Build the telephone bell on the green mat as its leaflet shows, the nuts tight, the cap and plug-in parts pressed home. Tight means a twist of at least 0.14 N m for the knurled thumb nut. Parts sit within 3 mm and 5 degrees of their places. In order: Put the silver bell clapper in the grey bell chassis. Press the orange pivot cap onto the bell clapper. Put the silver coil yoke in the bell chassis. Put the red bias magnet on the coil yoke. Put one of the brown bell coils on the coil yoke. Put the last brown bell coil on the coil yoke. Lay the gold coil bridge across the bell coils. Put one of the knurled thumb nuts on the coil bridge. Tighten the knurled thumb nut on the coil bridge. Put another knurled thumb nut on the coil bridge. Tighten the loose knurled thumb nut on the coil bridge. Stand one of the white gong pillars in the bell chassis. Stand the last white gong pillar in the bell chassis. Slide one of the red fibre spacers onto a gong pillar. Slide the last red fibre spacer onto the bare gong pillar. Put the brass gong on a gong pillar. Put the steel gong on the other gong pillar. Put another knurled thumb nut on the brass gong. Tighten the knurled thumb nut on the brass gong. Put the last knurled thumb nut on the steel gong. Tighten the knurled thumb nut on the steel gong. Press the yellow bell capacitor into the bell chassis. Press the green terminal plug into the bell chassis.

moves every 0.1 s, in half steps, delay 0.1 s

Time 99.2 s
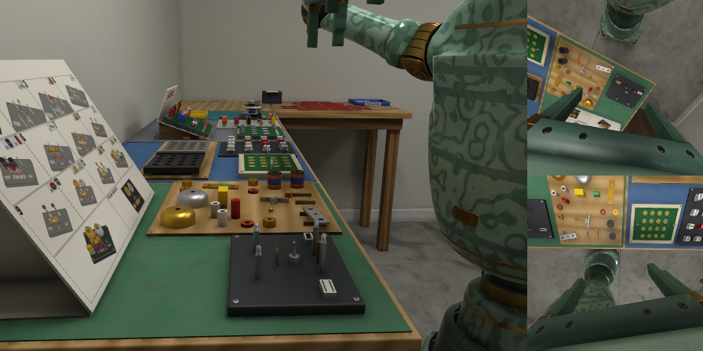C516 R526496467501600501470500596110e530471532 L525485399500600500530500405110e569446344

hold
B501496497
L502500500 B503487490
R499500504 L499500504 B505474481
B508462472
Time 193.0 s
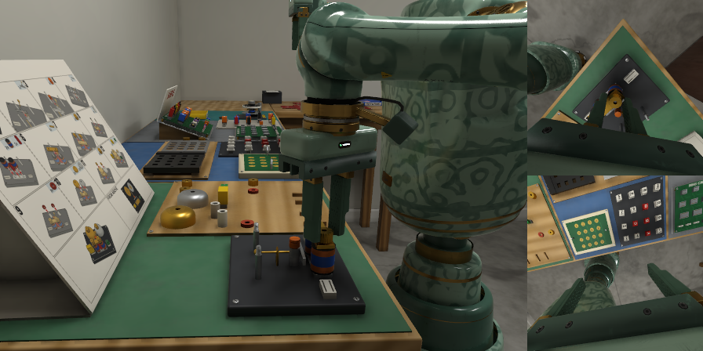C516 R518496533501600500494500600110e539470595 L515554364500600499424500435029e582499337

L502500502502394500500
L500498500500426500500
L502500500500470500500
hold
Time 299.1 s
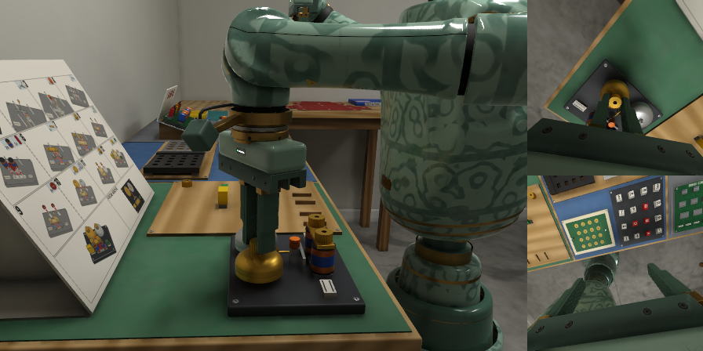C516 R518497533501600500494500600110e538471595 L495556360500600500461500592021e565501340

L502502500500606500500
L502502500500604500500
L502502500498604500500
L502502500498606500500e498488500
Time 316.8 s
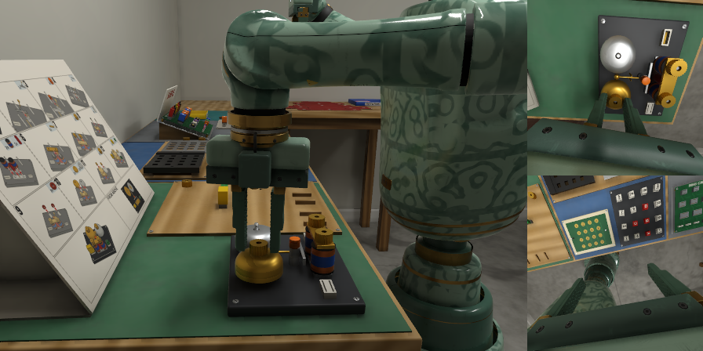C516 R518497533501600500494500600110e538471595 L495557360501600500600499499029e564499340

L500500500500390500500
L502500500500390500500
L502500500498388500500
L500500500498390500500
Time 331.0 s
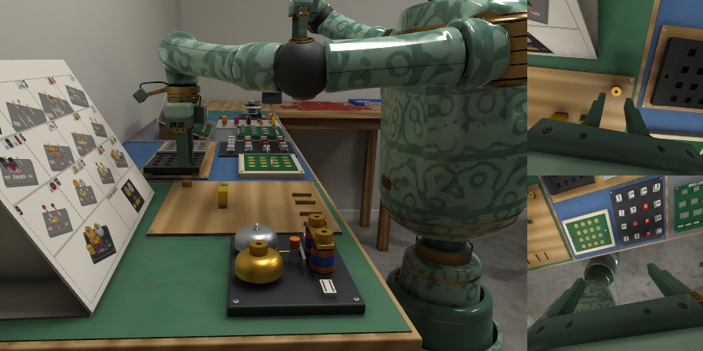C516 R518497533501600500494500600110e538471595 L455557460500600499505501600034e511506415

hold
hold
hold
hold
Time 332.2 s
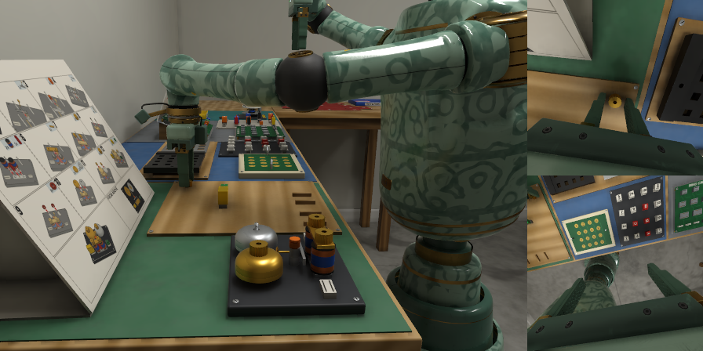C516 R518497533501600500494500600110e538471595 L455567460500600499504501600034e512510416

hold
L502498500500500500483
hold
hold
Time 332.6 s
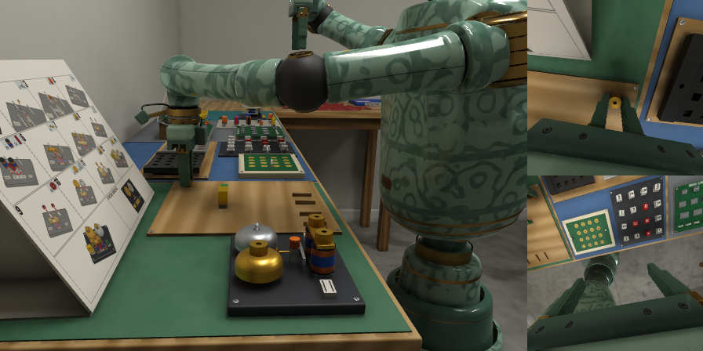C516 R518497533501600500494500600110e538471595 L455567460500600499504501600021e512510416

hold
L500498500500500500495
hold
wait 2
L505484493500498500500
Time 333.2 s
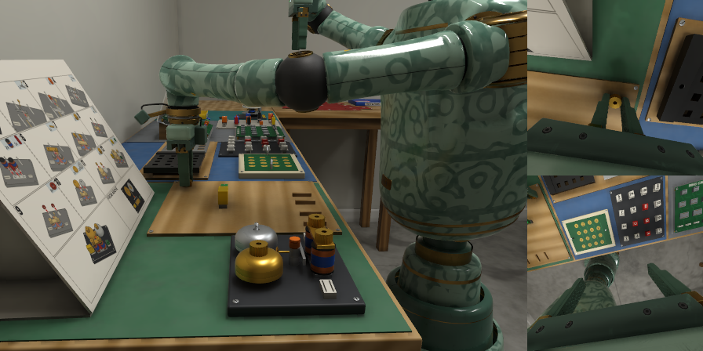C516 R518497533501600500494500600110e538471595 L455567460500600499504501600021e512510416

L510466482500496500500
L519444461500488500500
L530432439500480500500
L539440420500472500500
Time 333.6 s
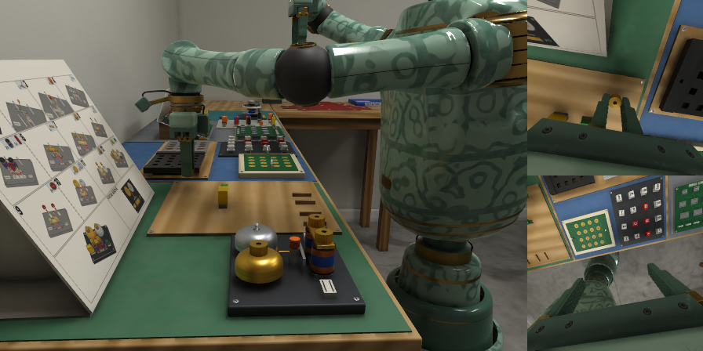C516 R518497533501600500494500600110e538471595 L459557453499600499495501600021e512506404

L544454409500468498500
L545474405502468498500
L545490405500468498500
L547500406500468498500
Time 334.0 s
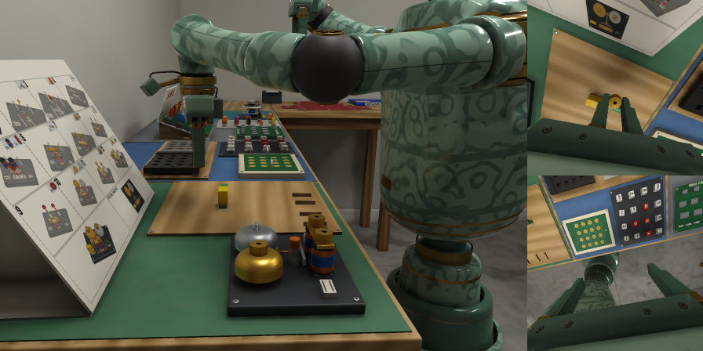C516 R518497533501600500494500600110e538471595 L467550435499600500475500597021e516504387

L547500406500468498500
L545500405500468498500e554514422
L545500405500468498500
L545500405500468498500
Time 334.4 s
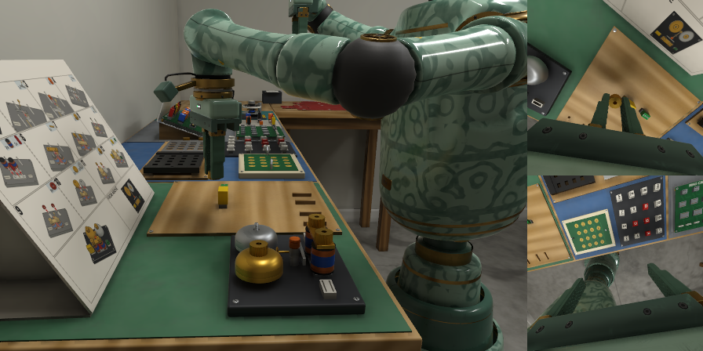C516 R518497533501600500494500600110e538471595 L477551413499600500450500587021e530507364

L545500407500468500500
L545500407500468500500
L545500407500468498500
L544500411500470498500
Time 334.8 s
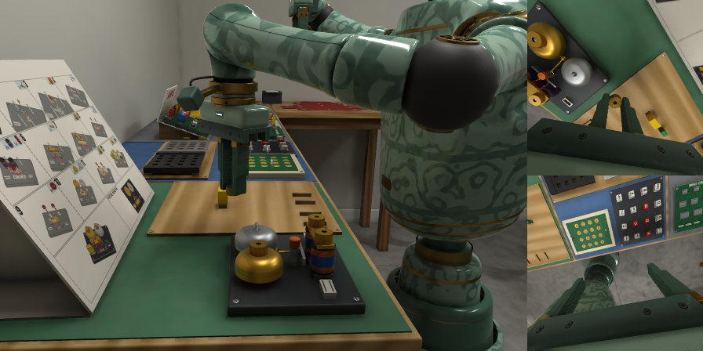C516 R518496533501600500494500600110e538471595 L486551395499600500433500574021e541507353

L541500417500472500500
L530506441500480500500
L517510465498488498500
L508510483
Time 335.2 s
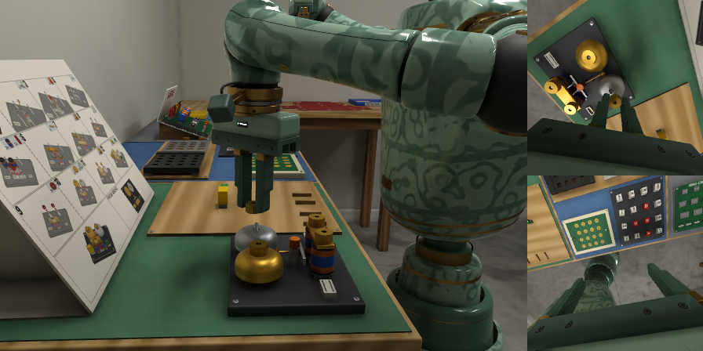C516 R518496533501600500494500600110e538471595 L494552379500600500420500560021e556506344

L503506492500498500500
hold
hold
hold
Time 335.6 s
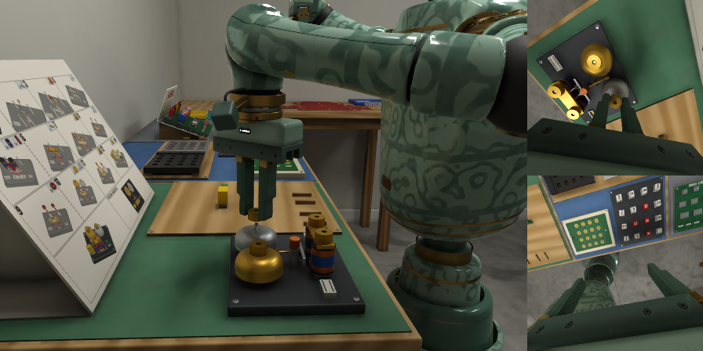C516 R518497533501600500494500600110e538471595 L494553378500600500420500560021e557507344

hold
L500502502
L500504502
L502508500
L502512500
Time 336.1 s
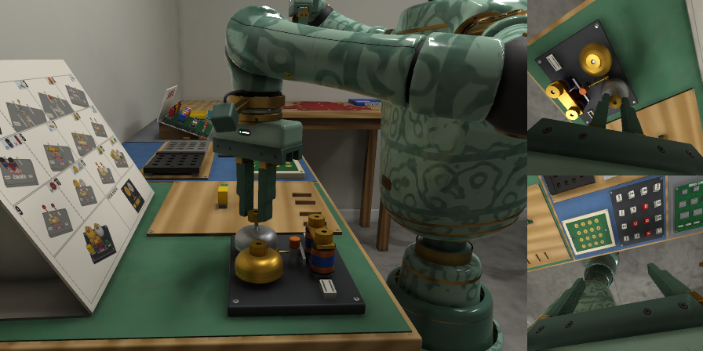C516 R518497533501600500494500600110e538471595 L494554378500600500420500560021e557507344

L502512500
L500508500
L500504500
hold
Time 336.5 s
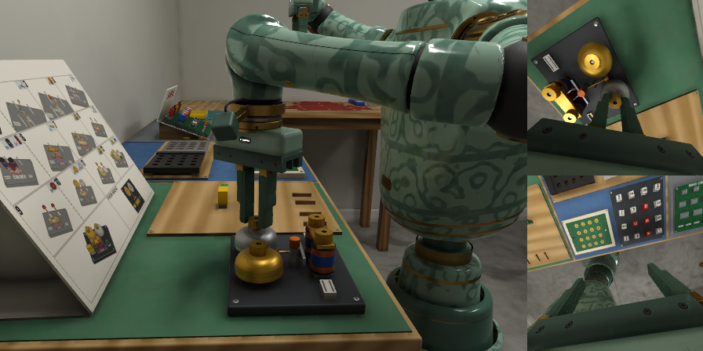C516 R518496533501600500494500600110e538471595 L494556378500600500420500560021e557508344

hold
L500502500498546500500
L500502500498592500500
L500502500500610500500
L500502500500610500500
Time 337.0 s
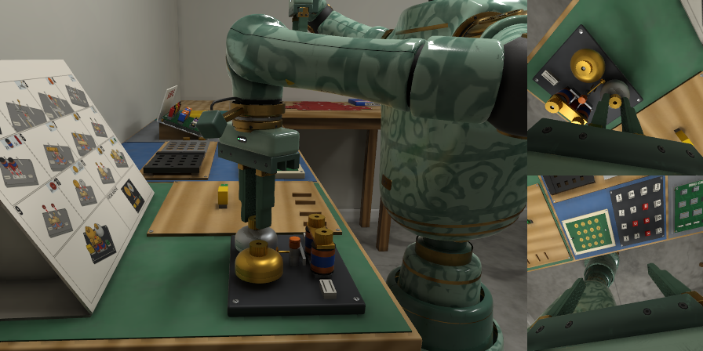C516 R518497533501600500494500600110e538471595 L494556378500600499452501588021e557506344

L500502500500610500500
L500502498500610500500
L500502498500612500500
L500502498498612500500
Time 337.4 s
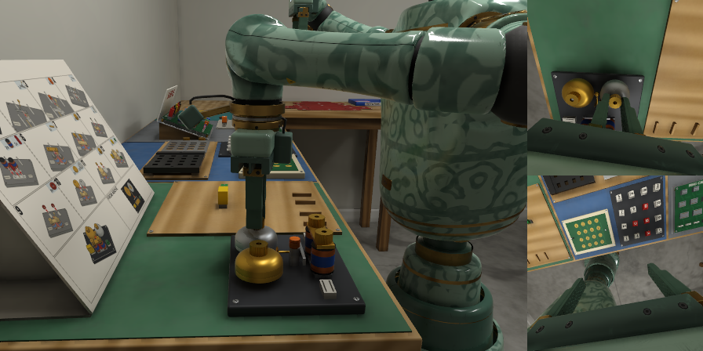C516 R518497533501600500494500600110e538471595 L494556378500600500522500597021e557504343

L500502498498610500500
L500502498500610500500
L500502498500610500500
L500502498498610500500
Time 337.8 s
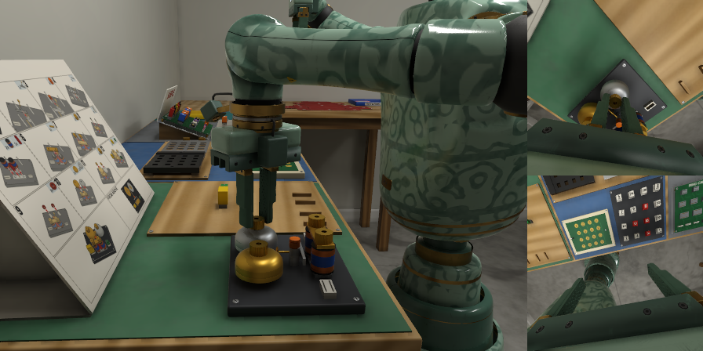C516 R518497533501600500494500600110e538471595 L494556378500600500592500540021e557501343

L500502498498612500500
L500502498500612500500
L500502498500610500500
L498502498500610500500
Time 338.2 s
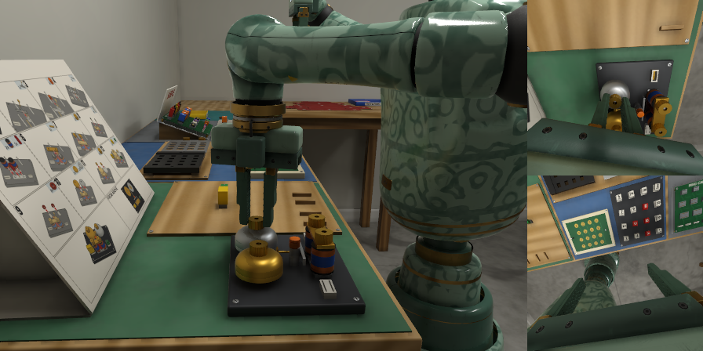C516 R518496533501600500494500600110e538471595 L494556378500600500591500459021e557500343

L498502498500610500500
L498502498498602500500
L498502498498566500500
hold
